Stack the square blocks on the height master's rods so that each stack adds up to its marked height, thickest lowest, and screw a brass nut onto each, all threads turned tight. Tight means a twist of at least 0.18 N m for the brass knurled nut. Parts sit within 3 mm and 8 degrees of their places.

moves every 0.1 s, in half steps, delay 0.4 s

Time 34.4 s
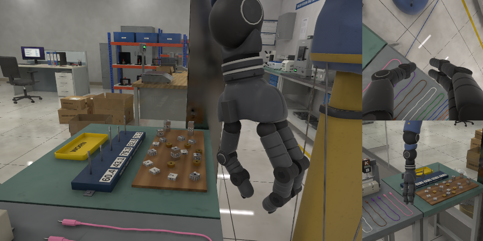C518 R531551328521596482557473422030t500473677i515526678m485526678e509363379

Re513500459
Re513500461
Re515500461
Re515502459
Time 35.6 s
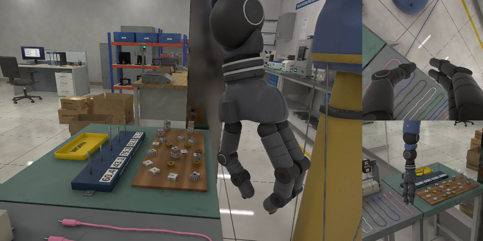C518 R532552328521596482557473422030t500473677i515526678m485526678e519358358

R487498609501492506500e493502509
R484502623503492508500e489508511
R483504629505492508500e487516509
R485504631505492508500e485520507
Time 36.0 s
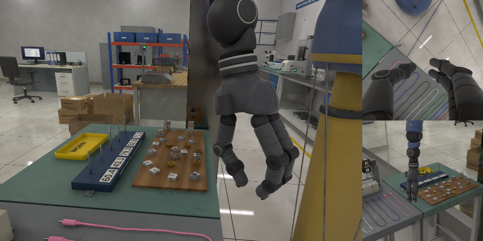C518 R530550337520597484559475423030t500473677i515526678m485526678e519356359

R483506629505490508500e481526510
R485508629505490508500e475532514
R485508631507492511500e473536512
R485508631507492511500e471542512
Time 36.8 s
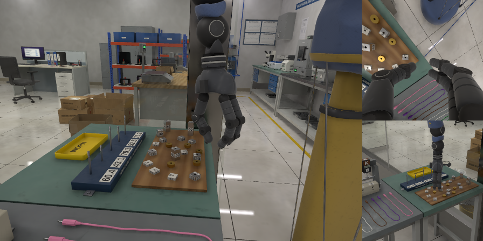C518 R523553391509599491571487430030t500473677i515526678m485526678e514362363

R483512631505492506500e463572531
R483512629505492506500
R485512629504492504500
R485512627502492504500
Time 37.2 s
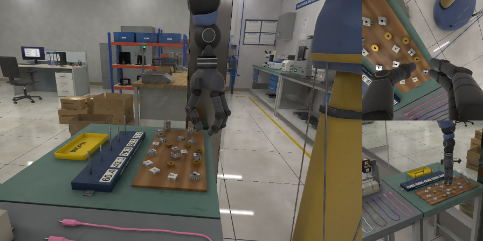C518 R519556419504600496576494435030t500473677i515526678m485526678e508372368

R483514629502490504500
R483516627502492502500
R486516613500492502500
R490516597500494502500
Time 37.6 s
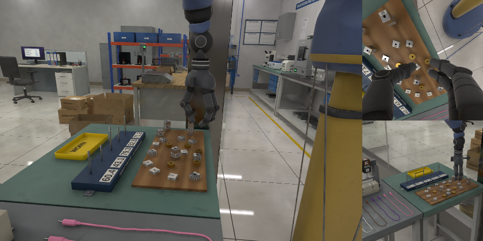C518 R515559446501600499580498440030t500473677i515526678m485526678e500388375

R494514568500496502500
R497510540
R501504516
hold
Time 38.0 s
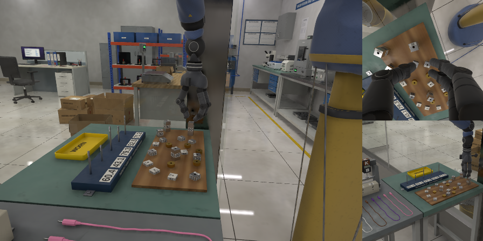C518 R512562472500600499584499445030t500473677i515526678m485526678e493409386

hold
hold
hold
hold
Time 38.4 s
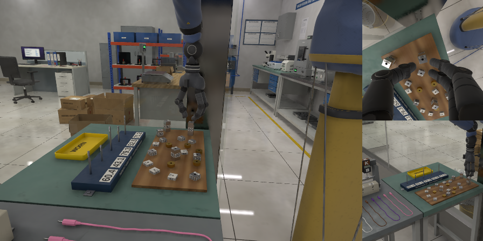C518 R511565480500600499584499446030t500473677i515526678m485526678e492419392

R500498498
hold
hold
hold
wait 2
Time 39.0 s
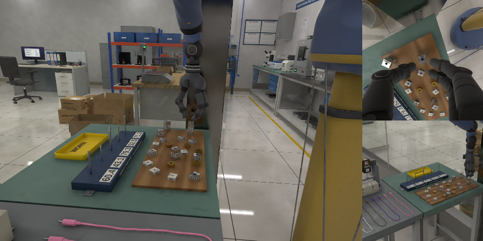C518 R511565480500600499584500446030t500473677i515526678m485526678e492419392

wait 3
R504488502
R504480504
R506484504502502500500
R507494507502504500500
R506498504500504500500
hold
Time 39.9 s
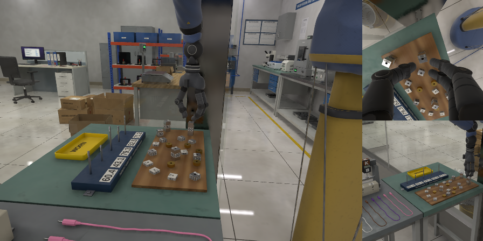C518 R511564480500600499584500446030t500473677i515526678m485526678e492419391

hold
hold
hold
hold
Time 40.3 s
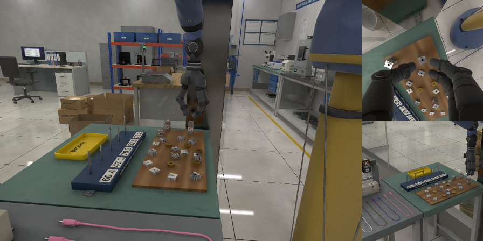C518 R511562481500600500583500444030t500473677i515526678m485526678e492418391

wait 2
R502508500
R502522498500498500500
R502538498
R502546500
R502542500
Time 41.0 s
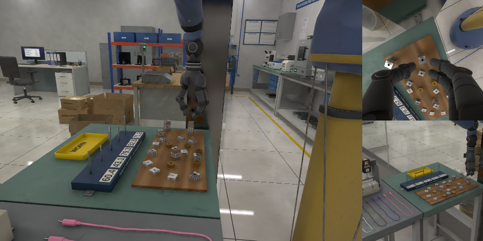C518 R511562481500600500583500444030t500473677i515526678m485526678e492418391

R502530500
R504518498
R504512498t500504500i500496500m500496500
R502504500t500505500i500495500m500495500
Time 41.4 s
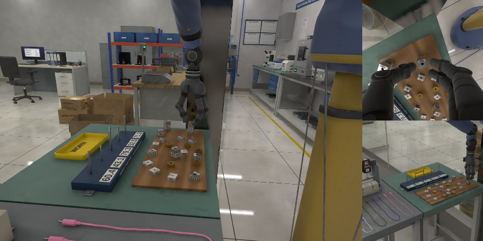C518 R511572481500600500583500445030t500473677i515526678m485526678e491424394

Rt500505500
Rt500505500i500495500m500495500
Rt500502500i500495500m500495500
Rt500499500i500495500m500495500
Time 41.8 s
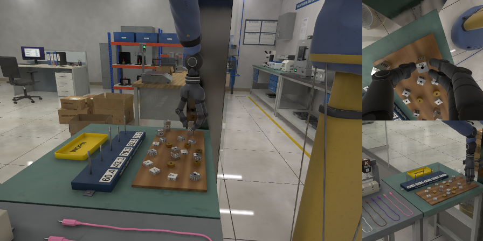C518 R511576481500600500583500445027t500475677i515524678m485524678e491426395

Ri500501500m500495500
Ri500501500m500495500
Rm500495500
Rm500495500
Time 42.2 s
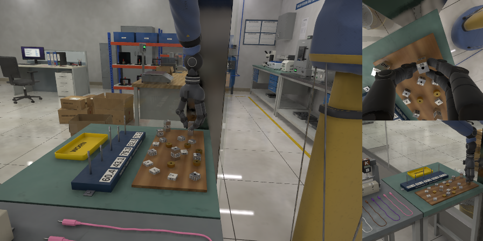C518 R511576481500600500583500445018t500478677i515520678m485518678e491426395

Rm500495500
Rm500495500
Rt500506498i500495498m500497498
Rt500511496i500491497m500495497
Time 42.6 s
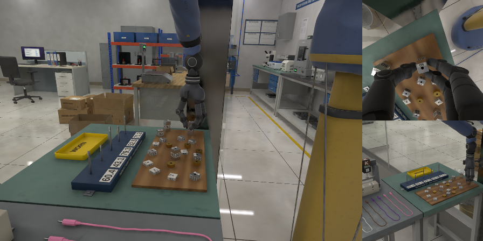C518 R511576481500600500583500445017t500477677i515520678m485512678e491426395

Rt500513495i500490496m500494496
Ri500490497
Ri500488496
hold
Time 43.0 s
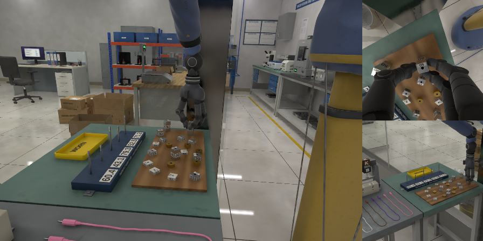C518 R511576481500600500583500445012t500478676i515519678m485507677e491426395

Rt500508497i500489496m500499500
R502496498t500507498
R502484498
R498468496m500499500
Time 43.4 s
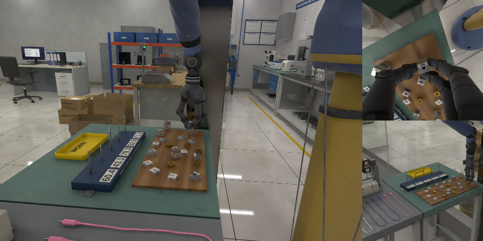C518 R511576481500600500583500445009t500481675i515519678m485504675e491426395

R477448482500498500500t500509497
R455436464i500488496m500498499
R430432446500496500500t500510496i500487495m500497498
R413438434500494500500t500512495i500486495m500496498
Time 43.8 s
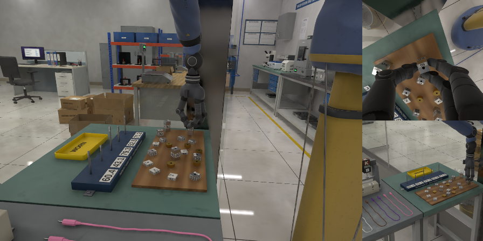C518 R511574481500600500583500445009t500480676i515519678m485505675e491425395

R404444426500492500500
R404450426500492500500i500485495
R404454428500492500500
R402458425500492500500
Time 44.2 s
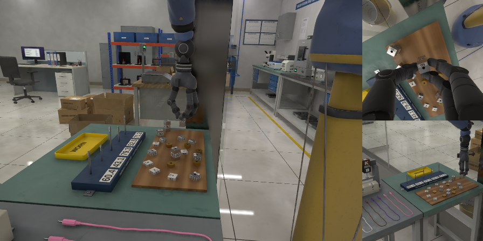C518 R499562472500600500585500447009t500481676i515519678m485504675e493412387

R400460423500492500500
R400462425500494502500
R400466425500494502500
R402470425500492502500
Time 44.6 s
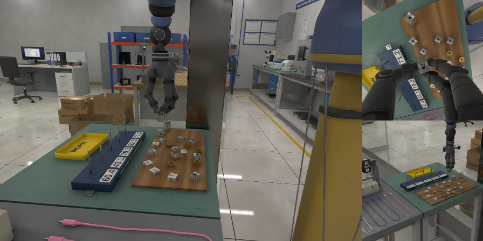C518 R478552457500600500588500452008t500481676i515519678m485504675e497394378

R409474432500492502500
R425482441500494500500
R447490459
R470498475498498502500
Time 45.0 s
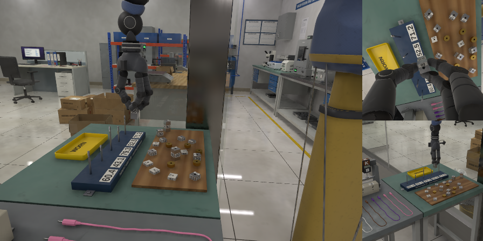C518 R455546440500600500590500457008t500481676i515519678m485504675e502384373

R489498491
R498496500
Ri500484494m500497500
hold
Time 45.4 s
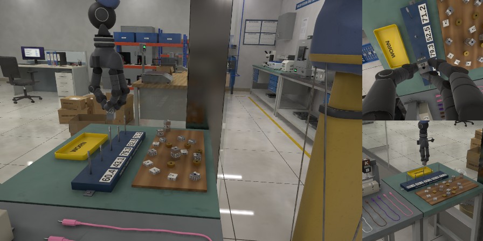C518 R440544429501600500592499460008t500481676i515519678m485504675e502382372

hold
hold
hold
R504496504
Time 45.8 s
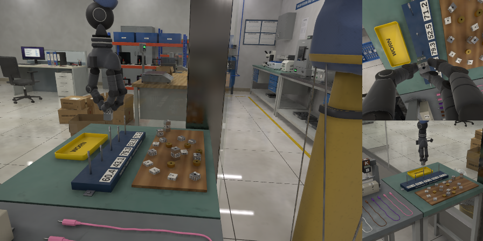C518 R439544428500600500592500460008t500481676i515519678m485504676e502382372

hold
hold
hold
R498512502499502492500e483538517
R496526504497504486500
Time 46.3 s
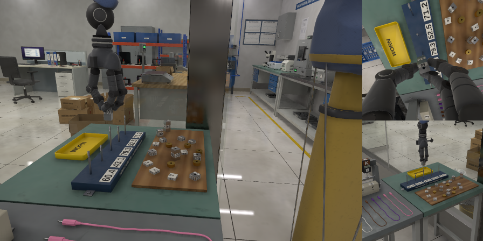C518 R439544429500600499592500460008t500481676i515519678m485503676e502382372

R498522504497504488500
hold
R504494500
Rt500512496i500483493m500497498
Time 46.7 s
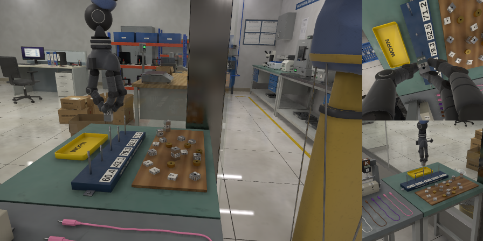C518 R439546429504600499591496459008t500481676i515519678m485503676e501384373

hold
hold
hold
hold
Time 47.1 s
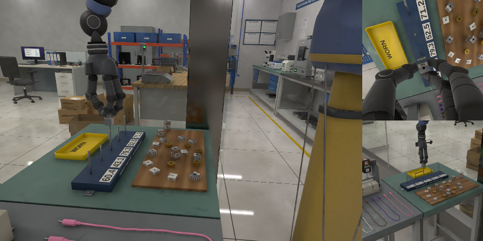C518 R439548429508600498590492458008t500481676i515519678m485503676e499388376

hold
R502494500
hold
hold
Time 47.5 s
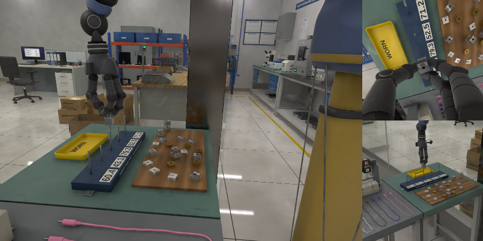C518 R439548429507600498590492458008t500481676i515519678m485503675e499388376

hold
R502500502
R502504502
R502506500
R502504500
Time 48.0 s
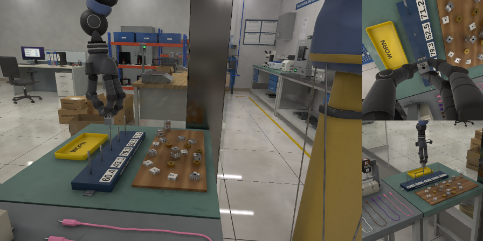C518 R439548429507600498590492458008t500481676i515519678m485503675e499388376

R504502502
R504502502
hold
hold
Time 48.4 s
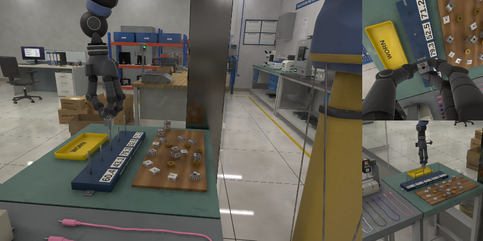C518 R438549429507600498590492458008t500481676i515519678m485503675e499389376

hold
R502506500m500498499
R502518500
R504532500
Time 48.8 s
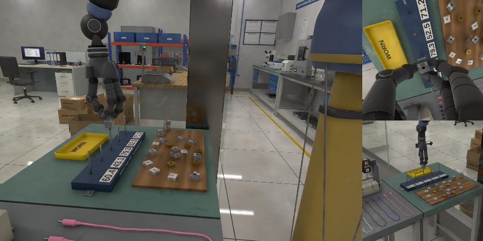C518 R439551429507600498590492458008t500481676i515519678m485503675e499390377

R504540500
R502544500
R502544500
R502544500
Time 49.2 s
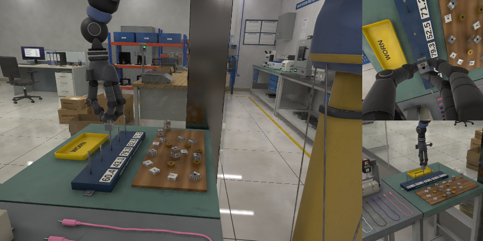C518 R439554429507600498590492458008t500481676i515519678m485503676e498391377

R502542500
R502534500
R502524500
R502512500
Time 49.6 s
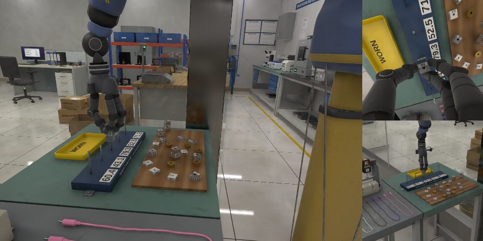C518 R439564429508600498590492458008t500481676i515519678m485504676e496398380

R502504500
R502500500
Rt500511496i500482493
hold
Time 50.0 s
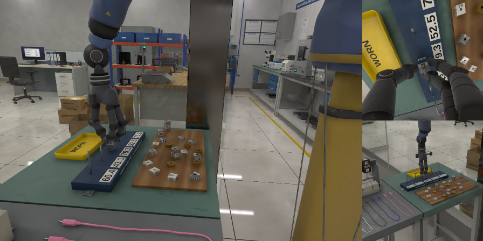C518 R439572429508600498590492458008t500481676i515519678m485504676e495403382

hold
R502498500t500506498i500491497m500499500
Rt500499500i500499500m500499500
Rt500498500i500501500m500502500
Rt500497500i500502500m500503500
Rt500497500i500503500m500505500
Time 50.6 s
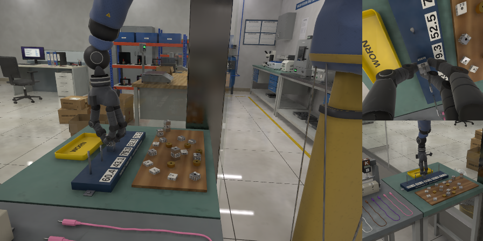C518 R439572429507600498590492458008t500481676i515519678m485504676e494404383

Rt500492500i500507499m500515501
Rt500495500m500518501
Ri500502500m500515502
Ri500499500
